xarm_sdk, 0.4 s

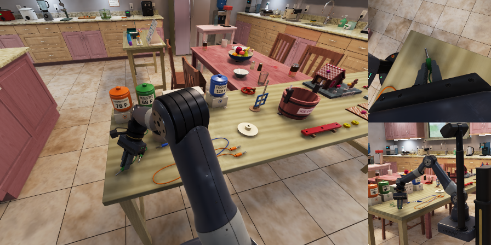R 463 273 31, -37 44 -82, 75 66 1, 13. Base. Head -14 40. Camera 24 133 588, 74 -19 -64, -24 -97 0
arm.set_servo_cartesian([463.2, 272.9, 31.1, 179.1, -35.2, 131.7])
arm.set_gripper_position(98)
base.move(0.0, 0.0, 0.0)
head.move(-14.1, 39.8)

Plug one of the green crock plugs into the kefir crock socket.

arm.set_servo_cartesian([480.3, 267.1, 56.2, 174.6, -35.0, 124.9])
arm.set_gripper_position(70)
base.move(0.0, 0.1, 0.0)
head.move(-14.3, 39.8)
